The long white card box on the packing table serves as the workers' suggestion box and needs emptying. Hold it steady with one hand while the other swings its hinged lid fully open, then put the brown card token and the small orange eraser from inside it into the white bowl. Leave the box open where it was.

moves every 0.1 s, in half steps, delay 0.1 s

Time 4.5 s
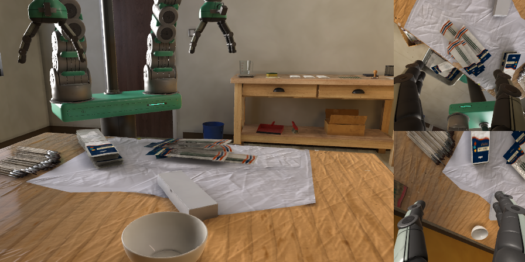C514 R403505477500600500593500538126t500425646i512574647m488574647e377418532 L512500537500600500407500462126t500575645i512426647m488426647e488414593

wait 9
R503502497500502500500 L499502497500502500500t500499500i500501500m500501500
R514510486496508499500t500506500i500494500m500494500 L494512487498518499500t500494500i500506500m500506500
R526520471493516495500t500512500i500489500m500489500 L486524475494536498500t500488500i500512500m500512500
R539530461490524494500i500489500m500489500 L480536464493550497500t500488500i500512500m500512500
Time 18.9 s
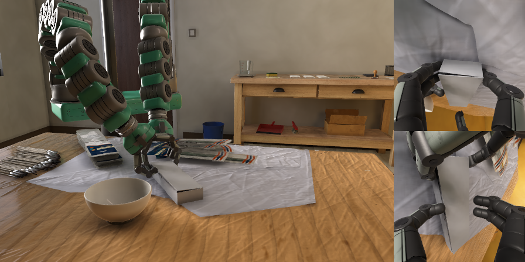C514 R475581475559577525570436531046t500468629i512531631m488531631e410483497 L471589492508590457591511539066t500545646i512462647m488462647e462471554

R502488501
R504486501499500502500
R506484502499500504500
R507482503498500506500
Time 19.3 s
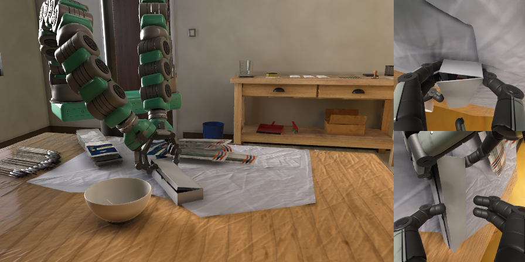C514 R476577476558578525571437531045t500469629i512531631m488531631e411480498 L471589492508590457591511539066t500545646i512462647m488462647e462471554

R509480505
R510478506499500504500
R513476505499500504500
R515476506499500504500t500500501
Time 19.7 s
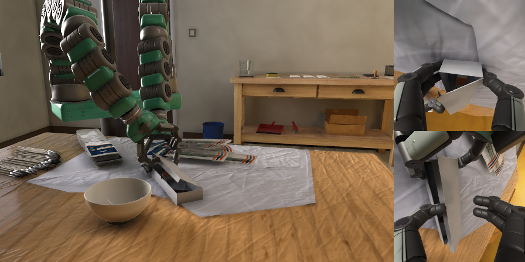C514 R478573477555580524573440532045t500469629i512531631m488531631e413477500 L470589492508590457591510539066t500545646i512462647m488462647e462471554

R509486504
R504496501499500502500t500499501
R500500500t500499500
hold
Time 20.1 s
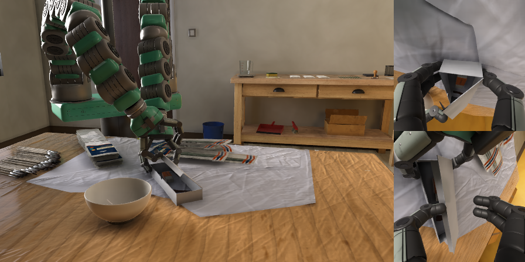C514 R479570477554581523574441532045t500469630i512531631m488531631e416474503 L470589491508590457591510539066t500545646i512462647m488462647e462471553

Rt500499500 Lt500488500i500508499m500508499
R498500499499500502500 Lt500495500i500503500m500503500
R494500498 Lt500501500i500499500m500499500
R490500494499500502500 Lt500501500i500499500m500499500
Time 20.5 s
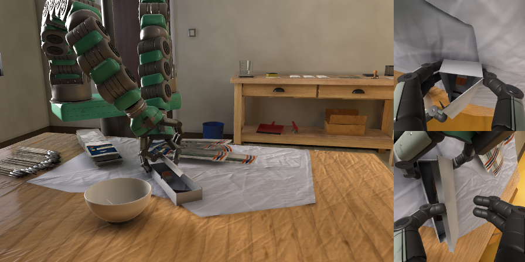C514 R479571477553582523575442533046t500468629i512531631m488531631e416474503 L470589492508590457591510539067t500546646i512462647m488461647e462471553

R485504490 Lt500502500i500498500m500499500
R485512490 L498500506500496500500t500502500i500498500m500498500
R488522491 L495500509500490500500t500505500i500494500m500494500
R498524493 L494500510501488503500i500493500m500492500
